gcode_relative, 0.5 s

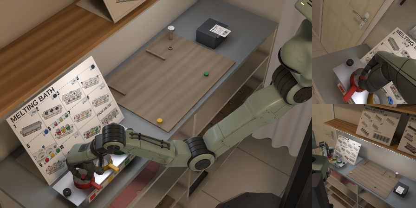R 774 166 88, 0 0 -100, 97 -25 0, 6, tips 20 39 148, 21 74 150, 8 53 80, -14 51 71. Base. Camera 479 1081 1422, 3 -69 -72, -100 -4 0

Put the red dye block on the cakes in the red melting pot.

G91 G1 X0.0 Y0.0 Z0.0 A0.0 B0.0 C0.0 S7.2
M100 (thumb) -0.8 -5.9 1.1
M100 (index) -0.6 6.5 1.6
